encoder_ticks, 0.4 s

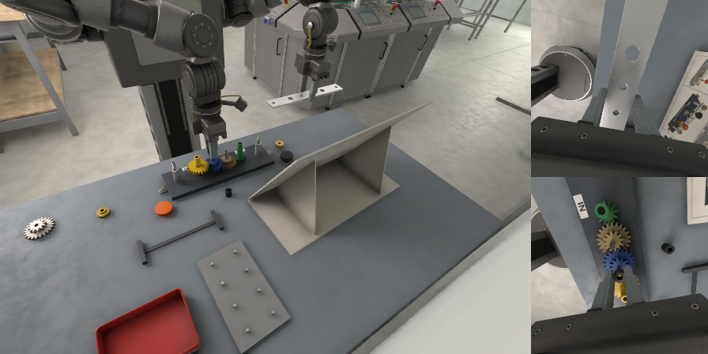R joints 114 2 -114 102 -63 18 -81, 480 -29 934, 1 0 -100, 100 -1 1, 17. L joints 129 47 -122 127 -74 20 74, 428 327 997, 0 0 -100, 100 0 0, 39. Torso joints 681. Base. Camera 1010 -214 1401, -57 40 -71, 52 85 6
3340,2074,751,3203,1330,2257,1127,17,3521,2588,665,3488,1206,2273,2896,39,681,0,0,2048

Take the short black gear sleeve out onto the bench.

3375,2154,755,3267,1316,2269,1106,8,3522,2587,666,3489,1206,2274,2898,29,681,0,0,2048
